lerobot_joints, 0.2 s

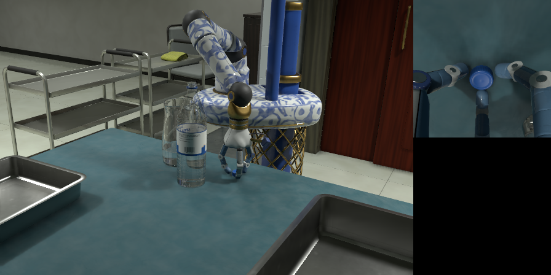R joints -45 64 48 91 123 -52 -87, 178 499 14, 0 0 -100, 93 37 0, 38, tips 0 -28 146, 23 13 146, -23 13 146. Torso joints 515. Camera 559 1709 587, -21 -92 -34, -98 22 2
{"j1.pos": -44.9, "j2.pos": 63.9, "j3.pos": 48.2, "j4.pos": 91.0, "j5.pos": 122.8, "j6.pos": -52.3, "j7.pos": -87.4, "grip.pos": 27, "thumb_x.pos": 0.0, "thumb_y.pos": -28.0, "thumb_z.pos": 145.8, "index_x.pos": 23.2, "index_y.pos": 13.5, "index_z.pos": 145.7, "middle_x.pos": -22.7, "middle_y.pos": 13.2, "middle_z.pos": 145.5, "t1.pos": 515.1}

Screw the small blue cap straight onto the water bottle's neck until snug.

{"j1.pos": -45.1, "j2.pos": 64.3, "j3.pos": 48.0, "j4.pos": 90.8, "j5.pos": 122.7, "j6.pos": -52.3, "j7.pos": -87.4, "grip.pos": 35, "thumb_x.pos": 0.0, "thumb_y.pos": -31.4, "thumb_z.pos": 147.6, "index_x.pos": 29.0, "index_y.pos": 16.4, "index_z.pos": 147.7, "middle_x.pos": -28.4, "middle_y.pos": 16.3, "middle_z.pos": 147.4, "t1.pos": 514.7}
